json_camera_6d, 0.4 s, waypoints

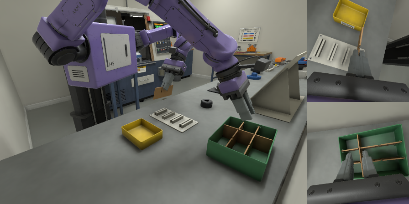R 285 35 455, 46 88 12, -65 43 -62, 24. L 51 -68 662, -42 90 -6, -76 -32 56, 2. Base. Camera 1196, -3 -92 -38
{"right": {"position": [0.285, 0.035, 0.455], "rotation": [0.598, -0.212, -0.773, -0.653, 0.430, -0.624], "gripper": 0.024}, "left": {"position": [0.051, -0.068, 0.662], "rotation": [-0.491, -0.281, -0.825, -0.762, -0.320, 0.563], "gripper": 0.002}, "base": [0.000, 0.000, 0.000]}

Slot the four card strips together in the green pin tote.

{"right": {"position": [0.259, 0.003, 0.445], "rotation": [0.570, -0.068, -0.819, -0.505, 0.757, -0.415], "gripper": 0.024}, "left": {"position": [0.095, -0.080, 0.615], "rotation": [0.060, -0.420, -0.906, -0.853, -0.493, 0.172], "gripper": 0.000}, "base": [0.000, 0.000, 0.000]}
